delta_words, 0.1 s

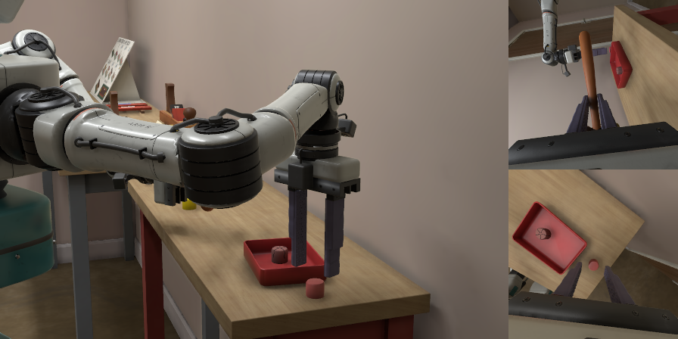R 91 389 1077, 0 100 0, 69 0 -72, 55. L -42 319 1329, 85 0 -53, 0 100 0, 21. Base. Camera 442, 0 22 98, 100 0 0

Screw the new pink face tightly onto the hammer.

R right 1 down 15 close 10 L up 1 tipaway 0 close 21
